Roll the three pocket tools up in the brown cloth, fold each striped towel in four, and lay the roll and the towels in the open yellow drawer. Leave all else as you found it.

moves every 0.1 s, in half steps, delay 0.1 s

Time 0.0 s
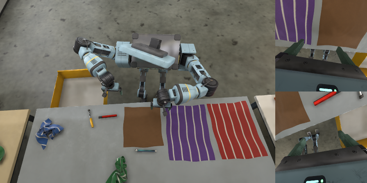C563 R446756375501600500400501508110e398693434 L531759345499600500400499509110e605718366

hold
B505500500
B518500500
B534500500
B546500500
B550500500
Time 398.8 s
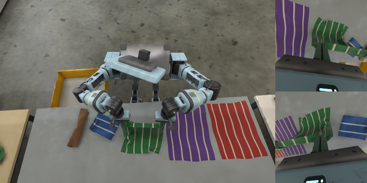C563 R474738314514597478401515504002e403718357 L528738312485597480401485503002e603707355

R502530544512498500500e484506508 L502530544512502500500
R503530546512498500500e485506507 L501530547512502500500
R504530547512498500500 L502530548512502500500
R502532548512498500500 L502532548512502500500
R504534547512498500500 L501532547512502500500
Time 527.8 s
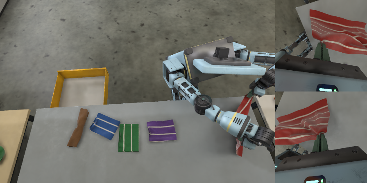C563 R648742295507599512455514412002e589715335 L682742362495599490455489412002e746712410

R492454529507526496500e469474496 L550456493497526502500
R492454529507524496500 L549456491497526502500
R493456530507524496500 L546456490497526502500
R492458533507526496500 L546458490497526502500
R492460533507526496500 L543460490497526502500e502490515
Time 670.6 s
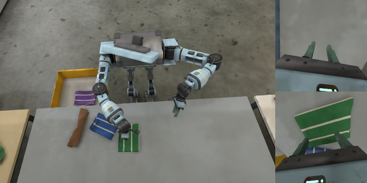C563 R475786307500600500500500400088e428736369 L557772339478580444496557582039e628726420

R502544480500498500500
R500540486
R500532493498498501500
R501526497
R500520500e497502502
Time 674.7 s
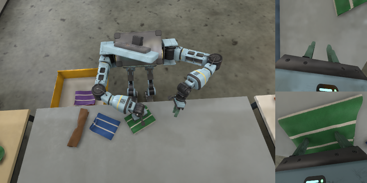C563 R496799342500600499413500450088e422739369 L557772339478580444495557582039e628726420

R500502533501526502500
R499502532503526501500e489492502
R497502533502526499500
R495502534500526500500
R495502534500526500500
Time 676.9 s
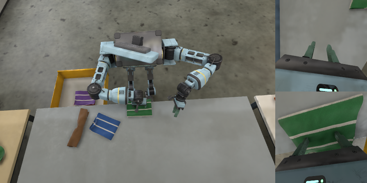C563 R494799366500600500400500495088e416738370 L557772339478580444495557582039e628726420

R499496503
R498488501e498488501
R500478500e501478502
R500470500500498500496e501480502
R499466498500490500500
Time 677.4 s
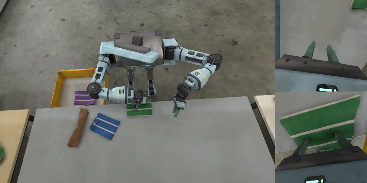C563 R494796367500600500400500494088e416734371 L557772339478580444496557582039e628726420

R493464497500480500492
R488460496500472500500
R485460495500468500496
R485462495500466500500
R486468497500468500500
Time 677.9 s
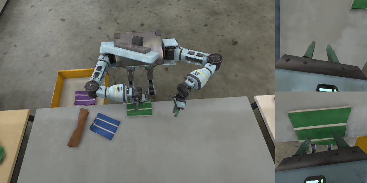C563 R491785366500600500404500472076e413730372 L557772339478580444496557582039e628726420

R492482498502480499500
hold
hold
hold
B496499500
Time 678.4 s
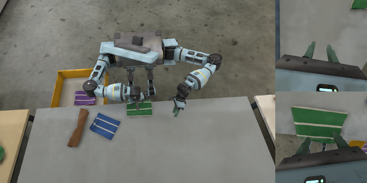C563 R490782365500600500408500461076e412730372 L557772339478580444495557582039e628726420

B484497500
B469495500
R498496508498500501500 B455493500
B448492500
B448492500
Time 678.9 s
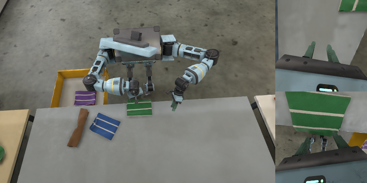C563 R487782380500600500408500461076e409730384 L554772353478580444496557582039e625726431

B455493499
B467495499
B483498500
hold
hold
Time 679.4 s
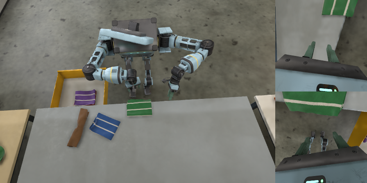C563 R483782398500600500408500461076e405730405 L551772372478580443496557582039e621726452

hold
hold
hold
hold
hold
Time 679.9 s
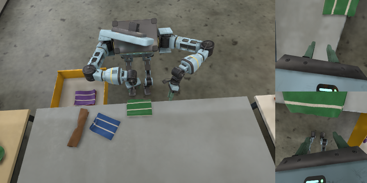C563 R483782397500600500408500461076e405730404 L551772370478580444496557582039e621726452

hold
R500500500498498501500 L498500501500500500503
R498500497492488503500 L492500503497500499500
R493500493486478504500 L486502504496500500503
R492502491482472504500 L482502504496500500500
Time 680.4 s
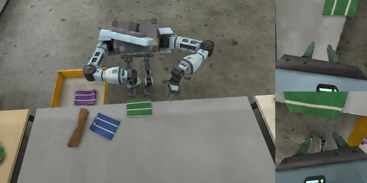C563 R483782396498600494412496453076e405729404 L549772371478579442496558581044e621726451

R491502489482472504500 L479502504494500499500
R491500489482472504500 L477502505493500500500
R491500489482472504500 L475504506493500500504
R491500489482472504500 L473504505
R488500489483472506500 L471502506494500499500
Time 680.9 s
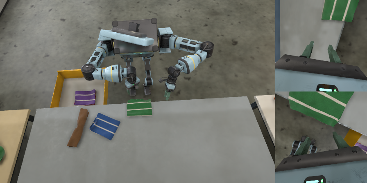C563 R480783394498597476427483434076e403727405 L543773372479576438496562578048e619726448

R487500487483472506500 L469502507494500499500
R490500488482472504497e481488507 L469504507496500500504
R490500488482470504500 L469504507496500500500
R490502488482472504500 L468504509493500500503
R490502488482472504500 L466504510493500500500e482492478
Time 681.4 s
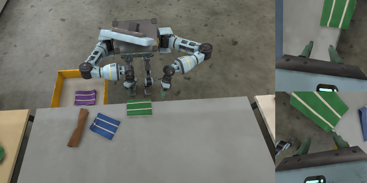C563 R477783390503592460448467421073e398726407 L534774375479572434496566575055e616726443

R490502488482472504500 L466506510494500499500
R491500489482472504500 L466506510494500499500
R491502489482472504500 L466506510496500500504
R491502489483472506500 L466506510494500501500
R492502491483472506500 L466508510493500500500
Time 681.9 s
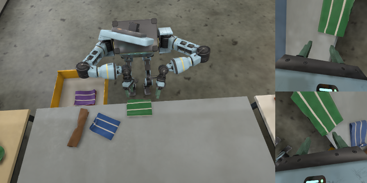C563 R475783387511584447472451417073e392727409 L525776377479569431496570571059e610725436

R493502493480472506500 L465508512494502499500
R496504493482472504500 L465508512494502499504
R497504495482472504500e474502511 L465510512494500499500
R497504495482472504500 L468512513496500500503
R500504496479476504500 L469512515493500500500e471506473
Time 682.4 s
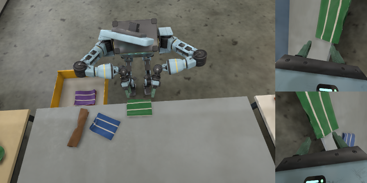C563 R474784385523574437496436423073e385728412 L516778381479565427497574567066e603727429

R500506496477480505500 L469516515488500500504e463506471
R498516501472488504500 L465530520483500499500
R498528504468496501503 L467546526480500498505
R499532506467500500500 L472552523477500498500
R500542507467500500500 L480562517477500498500
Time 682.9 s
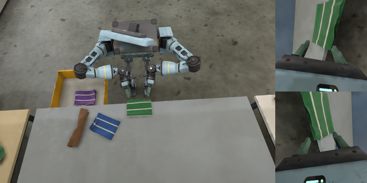C563 R474789386528556422504418442076e385737410 L508787386480553418497584555075e591735419

R500552504468500499500e526564486 L489566509476500499500
R501558502471500499500e528560487 L496562505476502499500
R500540500483500499500 L499538503483502499500
L500514500
hold
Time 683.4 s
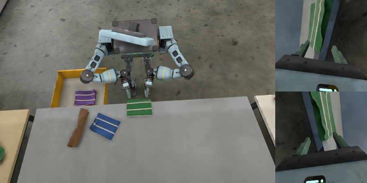C563 R474799386529540413502409459076e390749408 L506800387480539410498591540075e585748416

hold
hold
hold
L502498499
hold
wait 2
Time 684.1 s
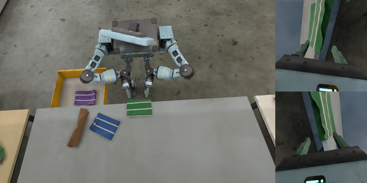C563 R474799386529540413502409459076e390749408 L506799387480539410498591541075e586748416

R500502486 L499502487
R502504473498500501503 L500506474500500500503
R500506467 L502508466
R501506464 L504506465
R499504465502500499497 L502502466
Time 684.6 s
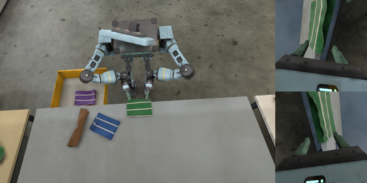C563 R474800379529539413502409460079e389748409 L507801380480539410498591541078e587747416

R501500468502500499496e496488500 L503500467500500500496e500488500
R501500471e502488499 L504500472
R501500476500500500497 L501500476
R500498486 L500500486
R500498496500500500496 L500498496500500500494
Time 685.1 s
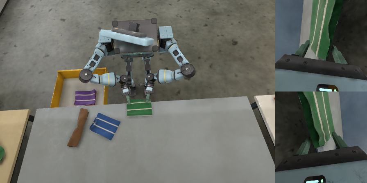C563 R475800373529540413502409459072e389746409 L507801374480539410498591541074e587745416

R499496503 L500494504
R499494510500500500496 L499492510500500500496
R500492512 L499492510
R500492512500498500495 L499494510500500500495
R501494509 L501494509
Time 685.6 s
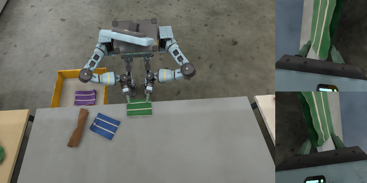C563 R474799375529540413502409459059e388746409 L507799376480539410498591541059e587745417

R500494507500500500494 L498494508500500500494
R500492507 L499492506
R500492507500500500494 L499492506500500500494
R500492504 L500492504
R499490503500500500495 L500490504500500500495
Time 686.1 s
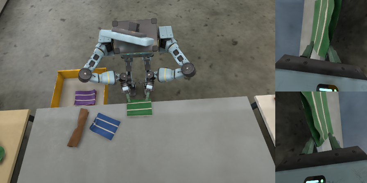C563 R474797376529540413502409459047e388745409 L507797377480540410498591541047e588744417

R500488500 L499488503
R500488500 L500488500500500500497
R501488497 L501488497
R500486496500500500496e503486501 L500488496
R500486493 L500488493
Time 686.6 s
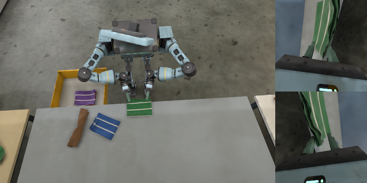C563 R474794376529540413502409459038e387742409 L507794377480540410498591541039e588742417

R501488494 L500488493
R500494496 L501492494
hold
hold
hold
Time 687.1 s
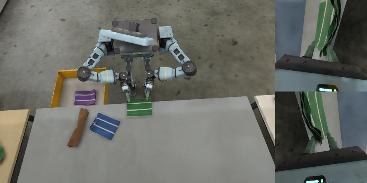C563 R474792375529540413502409459038e387741409 L507792376480540410498591541039e589741417

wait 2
R501504502500500500492 L499500503
R499506503500500500485 L499500503500500500503
R499508503 L500498504e494494499
R499510503500500500492 L500498504500500500503
R500510504 L499496506
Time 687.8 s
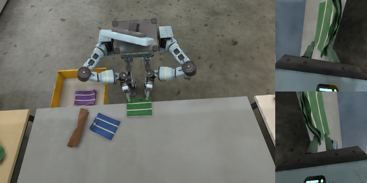C563 R474793376529540413502409459016e387742409 L507792377480539410498591541045e588740417

R500510504500500500492 L499496506
R500510504500500500492 L500496507
R500510504 L498498508500500500505
L499498510
R501504502 L500500512500500500507
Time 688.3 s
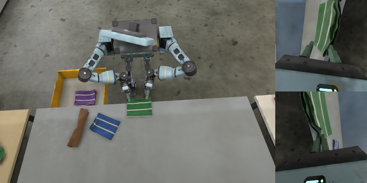C563 R474796377529540413502409459005e388744409 L507791379480540410498591541050e588740417

R500502500 L500502519
L498506527500500500507
L498512530
L497516525500500500508e487514494
L499522513e490514495
